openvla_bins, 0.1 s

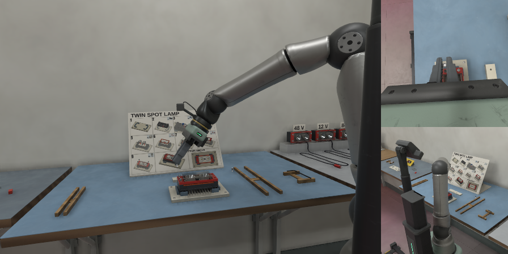R -44 103 699, -57 82 -1, -18 -12 98, 7. Base. Camera 318, -3 -99 -13

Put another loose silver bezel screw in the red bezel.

144 127 136 128 128 128 1 128 128 128
